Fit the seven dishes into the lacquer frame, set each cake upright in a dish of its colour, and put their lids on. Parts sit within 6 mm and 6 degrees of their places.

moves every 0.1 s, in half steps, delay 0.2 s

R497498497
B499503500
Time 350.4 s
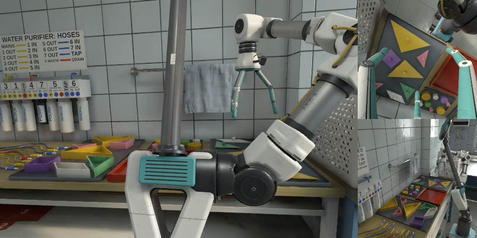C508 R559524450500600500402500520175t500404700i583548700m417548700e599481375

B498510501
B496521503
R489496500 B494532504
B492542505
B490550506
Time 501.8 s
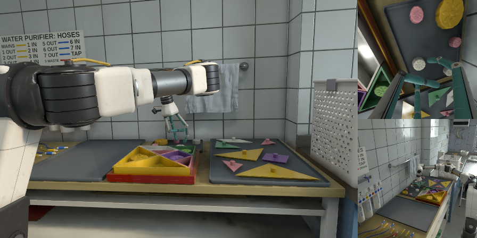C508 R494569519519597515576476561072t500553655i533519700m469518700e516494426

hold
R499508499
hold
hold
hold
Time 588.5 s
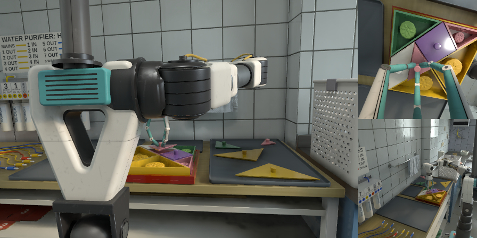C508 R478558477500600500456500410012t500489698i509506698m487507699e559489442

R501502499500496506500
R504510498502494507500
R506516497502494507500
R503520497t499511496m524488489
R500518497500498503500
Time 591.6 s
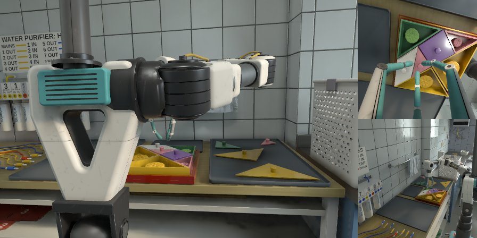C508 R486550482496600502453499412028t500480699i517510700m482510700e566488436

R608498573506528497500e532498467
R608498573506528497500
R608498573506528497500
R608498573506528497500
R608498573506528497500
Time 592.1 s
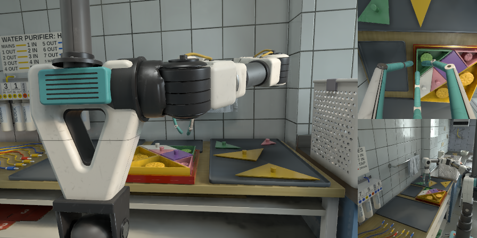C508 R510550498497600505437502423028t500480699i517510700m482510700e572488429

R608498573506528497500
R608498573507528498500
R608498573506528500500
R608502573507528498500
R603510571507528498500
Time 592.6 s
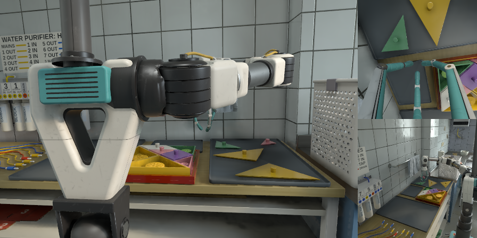C508 R533550513499600508422505437028t500480699i517510700m482510700e574489428

R588528559506524497500
R559552540504516498500
R532564519
R510560507
R501542501
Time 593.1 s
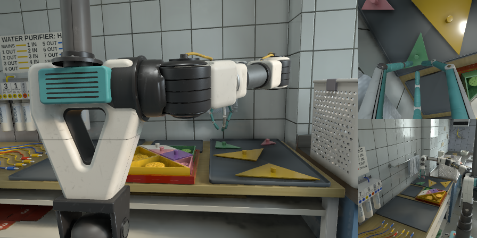C508 R552556526501599511413506451028t500480699i517510700m482510700e572492431

R497524497
R497508497
hold
hold
R497506497
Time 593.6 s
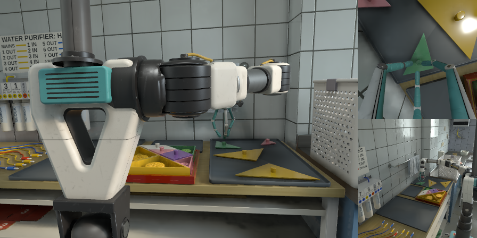C508 R553564527501599512413507452028t500480699i517510700m482510700e572495430

R497516497500502500500
R497532497
R497542497
R497542497
R497532497
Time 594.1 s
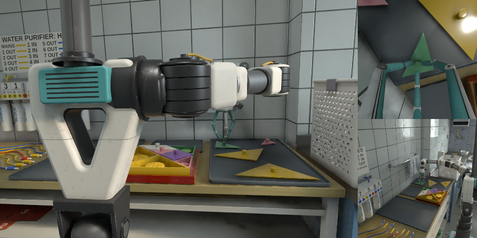C508 R553568526501599512412507453028t500480699i517510700m482510700e572497430

R497518497
R497506497
hold
Ri501501500
hold
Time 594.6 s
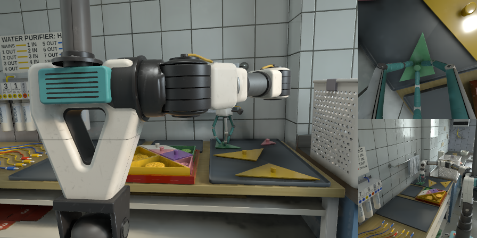C508 R553573526501599512412507453027t500480699i517510699m482510700e572499430

Ri502501501
Rt500505500i497498501m505497500
hold
Rt500505500i497498501m505497500
Rt500505500i496498500m504498500
Rt500501499i499500500m502499499
Rt500507497i493496497m509494496
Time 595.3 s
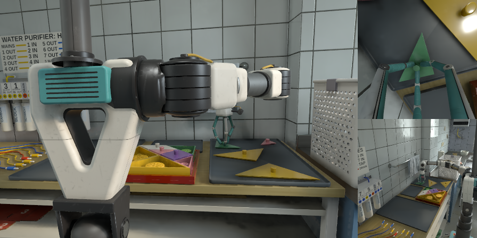C508 R553573526501599512412507453017t500485700i512507699m487508700e572499430

Rt500513495i487492494m517489492
Rt500516494i483490493m521487491
R497492497i485491494
R497482497t500510497i492495497m513491495
R497464497m513490495
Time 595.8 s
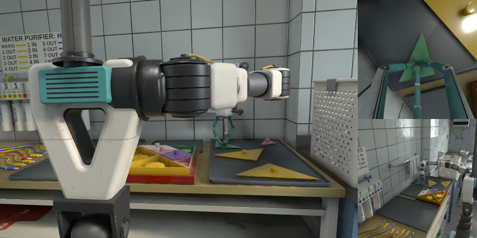C508 R553573526501599512412507453012t500487698i509505698m489507699e572499430

R499442499i491495496
R497422497501498499500m513489494
R496406496500496500500i489494496m513488494
R486408489500480497500t500512496i487493495m515487493
R471424478497454494500t500514495i485492494m518486491e499464499
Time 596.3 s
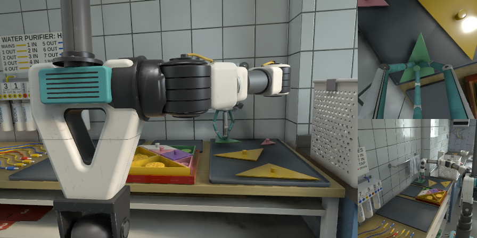C508 R553562526501599512413507452012t500487698i510505698m489507699e572494430

R457448467494428492500t500515495i485492494m519486491
R451470459493412490500m519485491
R445484456491404492500
R444492452491400492500
R442494453491398495500
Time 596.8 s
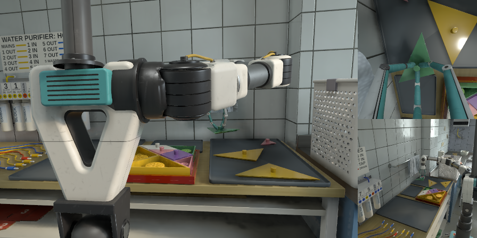C508 R545552520501600509446508416012t500487698i509505698m489507699e573489429

R442496453491398495500
R442496453491398495500
R442498453493398496500
R442498453493400499500
R444498455493400499500m518484491e499500501
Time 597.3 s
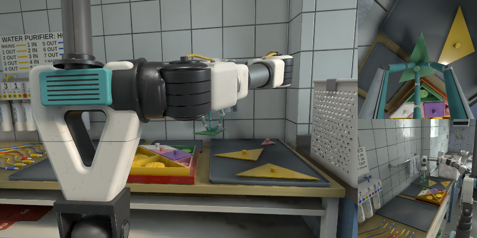C508 R534551510501600504517504402012t500487698i509505698m489507699e573489429

R444496455493398499500e497498503
R444496455492398500500e494498506
R442496453493398502500
R445496453492400503500
R444496452493398504500
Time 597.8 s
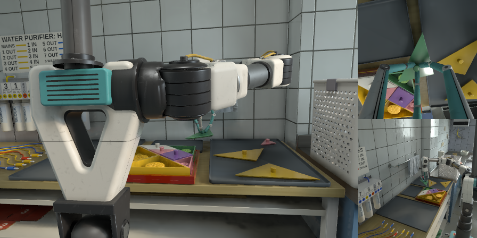C508 R522552501500600499579499439012t500487698i509505698m488506699e572489429

R444498455493398504500
R444498455494398506500
R444498455493400507500
R445502456493404507500
R450512460493414507500e489506512
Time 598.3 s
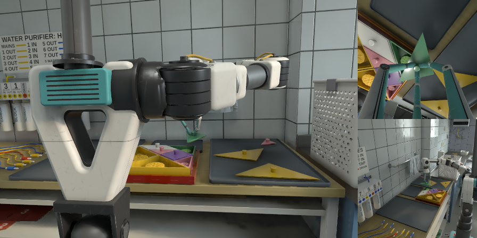C508 R510552492500600494600501509012t500487698i509505698m488506699e571491431

R461522468494432506500e493510507
R474530478496454504500t499515495i487492494m519484490
R483528486497474503500
R493520493499488501500
R496508496
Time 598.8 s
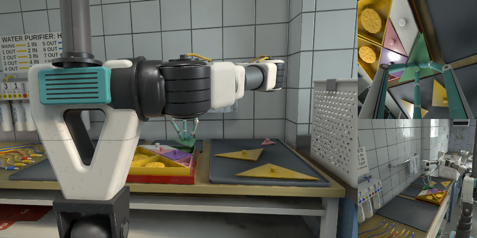C508 R503556485499600490585506552012t500487698i509505698m488506699e569493434

hold
hold
hold
R497502500501500499500t499514495i488493495
R496506502503498497500
R496514502503498494500
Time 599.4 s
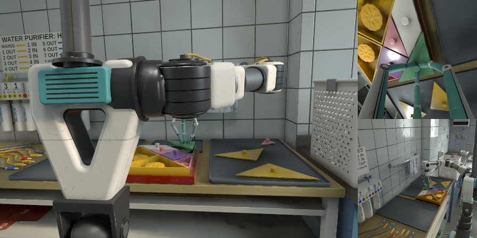C508 R503558485499599490584506554012t500487698i509505698m489506699e569493434

R496518502
R497520500
R499516499
hold
hold
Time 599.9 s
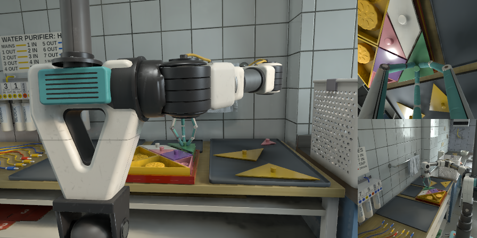C508 R503562486502600491584503555012t500487698i509505698m489506699e568495434

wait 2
R497498497t500508498i494496498m510491496
Rt500499500i500500501m500500501
Ri501500500m499500500
Rt500499499i501501499m499500499
Rt500499499i502501499m499501499
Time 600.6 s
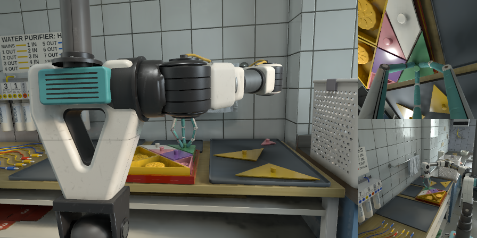C508 R502563486502600491584503555015t500485699i510506699m487507700e568495434

Rt500498500i502501500m498501500
Rt500497500i502501500m497501500
hold
R499492499t500499501i503502501m498501500
R499484499t500499501i504502501m499501500
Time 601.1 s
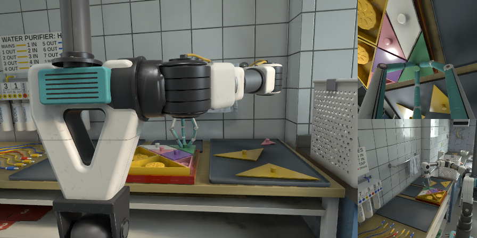C508 R502563486502600491584503555022t500481698i513507698m484508699e568495434

R499466499i504502501m499501500
R499444499m499501500
R517436502501504499500t500499500
R550444512504512496500
R587466519507518493500
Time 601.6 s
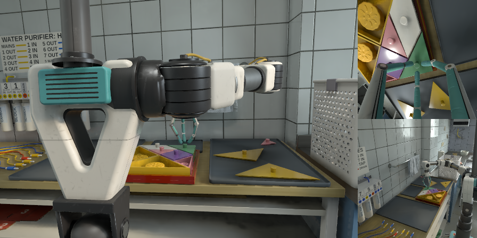C508 R503555486502600491584503554027t500480699i517509699m482510699e568492434

R612486524510522493500
R625500528511526491500
R628506528511526491500
R629508530512528490500
R629510530512526490500e538502448
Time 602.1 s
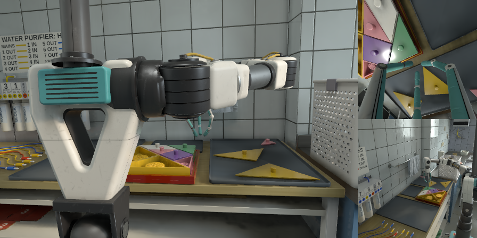C508 R526552491506600497592496540028t500480699i517510699m482510699e577491425

R629510530514526491500e533502454
R628510531513526493500e529504458
R628508531513526493500e525506463
R628510528513526493500e520506467
R629508530515526493500
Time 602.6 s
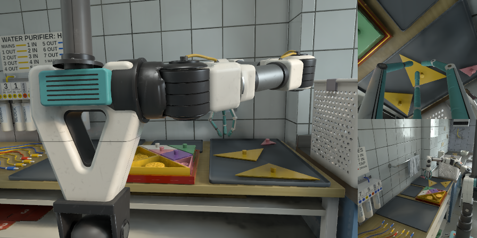C508 R554555498511599504597488521028t500480699i517510699m482510699e583491415

R628508528515526493500
R629512530515526493500
R628512534514526494500
R624510541515526495500
R619508552515526495500
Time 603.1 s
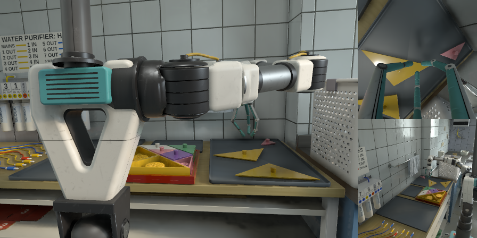C508 R583557505517598511599483501028t500480699i517510699m482510699e586493410

R606508568514522494500
R590508588513518495500
R569508599510514496500
R552508599508512497500
R536510581507508496500
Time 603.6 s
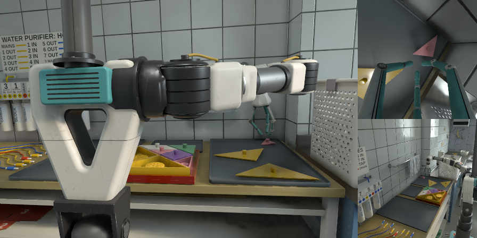C508 R605560521521597516597482484028t500480699i517510699m482510699e581494419

R521514559506506497500
R511514532
R503510514
hold
hold
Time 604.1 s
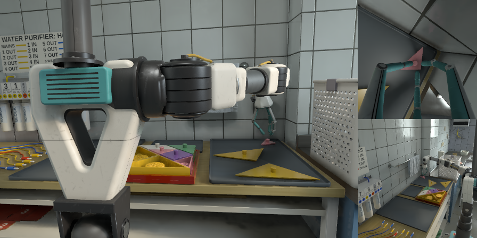C508 R612563533522596517596481479028t500480699i517510699m482510699e570495433

hold
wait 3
R496496496
R494496494
hold
hold
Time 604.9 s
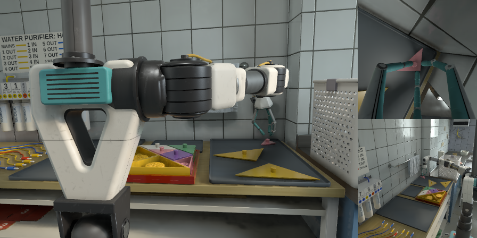C508 R612563533523596518596481479028t500480699i517510699m482510699e570496433

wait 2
R496504496
R496514496
R497532494
R497542494
R497540494
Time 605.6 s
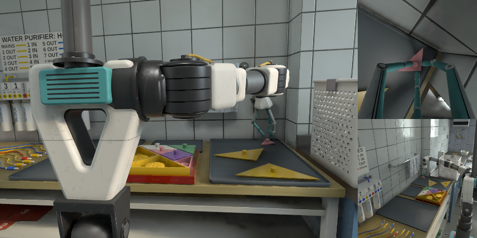C508 R611565533523596518596481479028t500480699i517510699m482510699e570497433

R496532496
hold
R496506496
hold
Rt500499501i501501501
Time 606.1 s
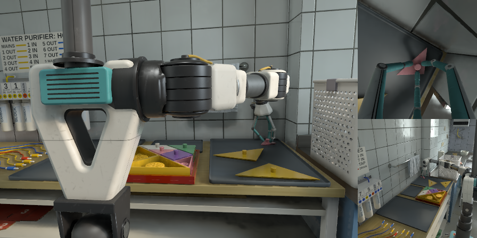C508 R611572533523596518596481479027t500480699i517510699m482510699e570500432

hold
hold
hold
Rt500505500i495497499m504498500
hold
